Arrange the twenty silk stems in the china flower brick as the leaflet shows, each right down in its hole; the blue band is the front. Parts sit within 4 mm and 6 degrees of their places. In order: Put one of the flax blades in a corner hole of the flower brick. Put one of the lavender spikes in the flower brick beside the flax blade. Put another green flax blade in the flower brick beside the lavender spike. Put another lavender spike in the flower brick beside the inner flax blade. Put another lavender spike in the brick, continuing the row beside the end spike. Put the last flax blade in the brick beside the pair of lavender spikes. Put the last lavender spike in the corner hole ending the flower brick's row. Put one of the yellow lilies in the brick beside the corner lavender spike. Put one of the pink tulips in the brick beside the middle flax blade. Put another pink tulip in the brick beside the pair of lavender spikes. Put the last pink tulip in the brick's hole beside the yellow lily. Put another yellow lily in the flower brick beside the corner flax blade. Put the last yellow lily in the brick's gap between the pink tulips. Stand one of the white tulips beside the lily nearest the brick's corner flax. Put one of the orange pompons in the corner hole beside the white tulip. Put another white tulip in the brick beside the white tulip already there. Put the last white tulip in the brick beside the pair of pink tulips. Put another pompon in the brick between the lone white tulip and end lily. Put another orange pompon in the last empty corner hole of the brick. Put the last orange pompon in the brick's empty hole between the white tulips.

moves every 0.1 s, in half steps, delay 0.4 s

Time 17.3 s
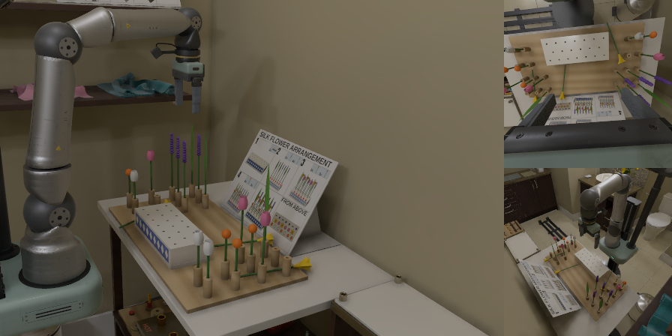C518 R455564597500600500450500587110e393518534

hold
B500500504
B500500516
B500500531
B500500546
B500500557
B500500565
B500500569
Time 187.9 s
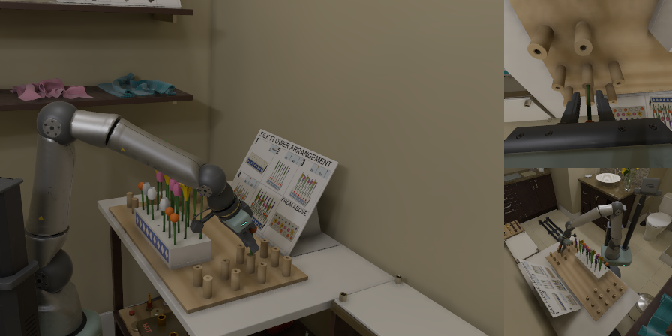C518 R505640541546585527449501586025e392561529

R500490500
R500478500
R500462500
R500448500
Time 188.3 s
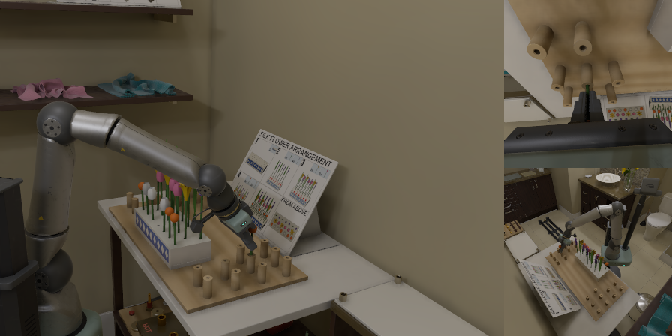C518 R505640541546585527449500586004e392561529

R500438500
R496434499
R484434498
R465438497
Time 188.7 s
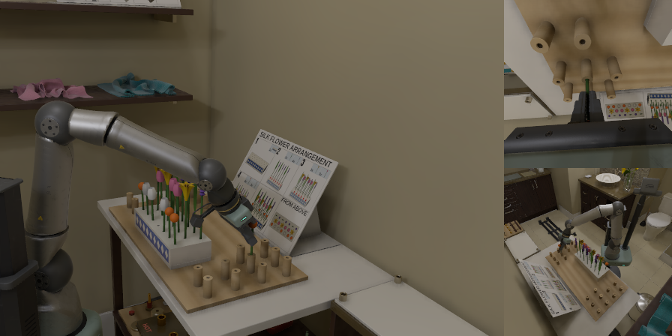C518 R505635541546585527449500586004e391561529

R441440496
R423442498
R414448500e415504507
R410456505501500503500e414508511
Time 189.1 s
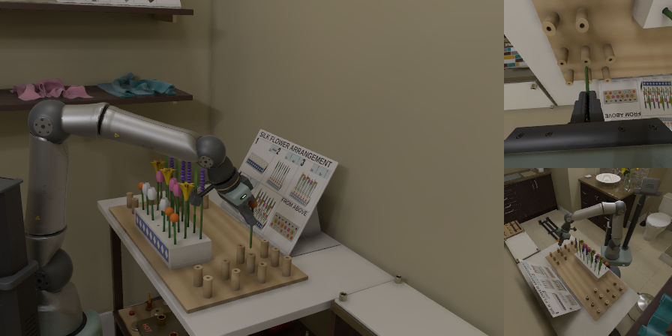C518 R503621541546585527449501586004e386560529

R406462508
R405468512
R405474518
R404480524
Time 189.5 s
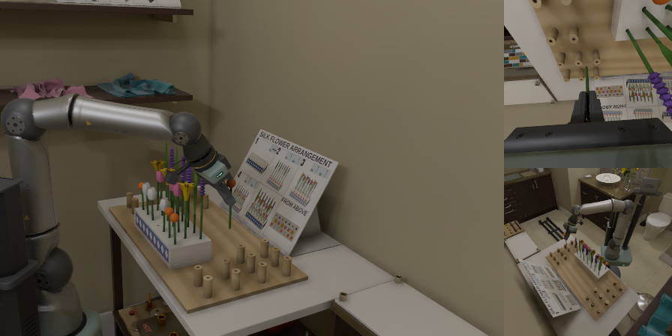C518 R488609540546585527449501586004e370560530

R405486529e413532513
R408494537e416536516
R412506547e422538512
R421516557e428540508
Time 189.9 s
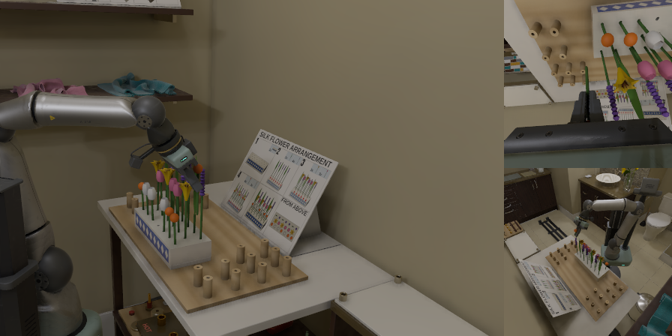C518 R467601543546585527449500586004e350564531

R439532568e443536508
R456544573e460528508
R482554572e479512509
R501556567e499500508
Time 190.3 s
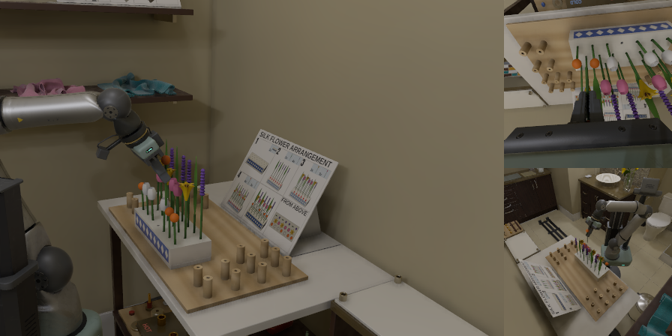C518 R446600551546585527449500586004e331572533

R513548548e510494506
R512536529
R510530513
R503528503
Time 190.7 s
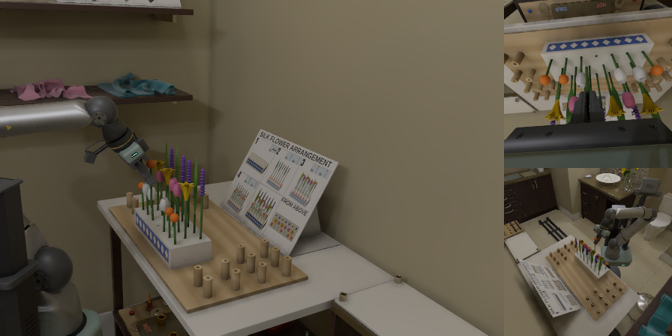C518 R436609566546585527449500586004e322578535

R500522500
R500514500
hold
hold
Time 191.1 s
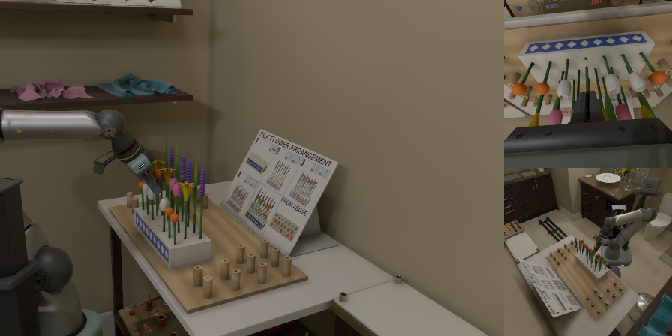C518 R439618574545585527449500586004e324576536

hold
R500508500
R503516499
R503520499
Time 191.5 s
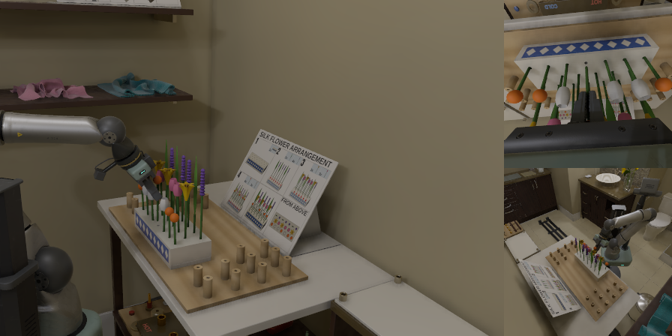C518 R439622574545585527449500586004e324576536

R500524500
R500534500
R500542500e500500504
R500544500
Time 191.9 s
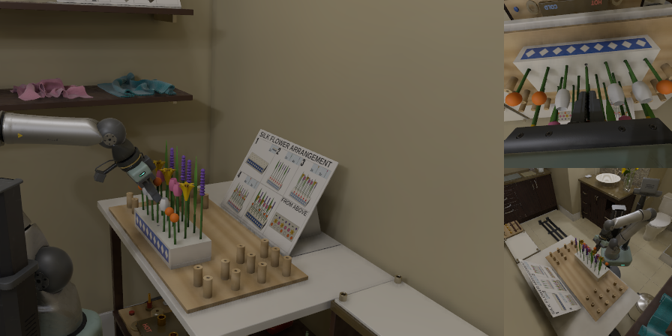C518 R439623573545585527449500586004e325576535

R500538500
R500526500
R500516500
hold
